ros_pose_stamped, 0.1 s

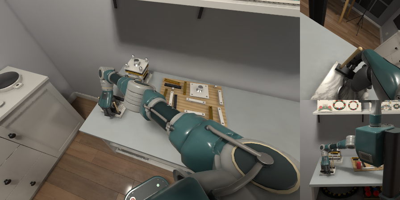R 558 -14 36, -12 -10 -99, -73 68 2, 29, tips 15 25 123, 22 69 126, 5 69 124, -10 40 66, -21 39 60. Base. Head -26 54. Camera 117 -36 672, 53 -26 -81, -44 -90 0
pose: {position: {x: 0.5584, y: -0.0136, z: 0.0364}, orientation: {x: 0.399, y: -0.914, z: 0.022, w: 0.073}}
gripper: {position: 0.0287}
thumb: {thumb_x: 0.0154, thumb_y: 0.0254, thumb_z: 0.1234}
index: {index_x: 0.0225, index_y: 0.0695, index_z: 0.1258}
middle: {middle_x: 0.0049, middle_y: 0.0688, middle_z: 0.1241}
ring: {ring_x: -0.0097, ring_y: 0.0400, ring_z: 0.0660}
little: {little_x: -0.0213, little_y: 0.0387, little_z: 0.0599}
base: {forward: 0.0000, left: 0.0000, turn_left: 0.000}
head: {pan: -0.459, tilt: 0.936}

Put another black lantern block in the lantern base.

pose: {position: {x: 0.5530, y: -0.0136, z: 0.0359}, orientation: {x: 0.396, y: -0.913, z: 0.030, w: 0.092}}
gripper: {position: 0.0409}
thumb: {thumb_x: 0.0154, thumb_y: 0.0164, thumb_z: 0.1244}
index: {index_x: 0.0237, index_y: 0.0690, index_z: 0.1257}
middle: {middle_x: 0.0079, middle_y: 0.0768, middle_z: 0.1261}
ring: {ring_x: -0.0101, ring_y: 0.0401, ring_z: 0.0659}
little: {little_x: -0.0209, little_y: 0.0388, little_z: 0.0602}
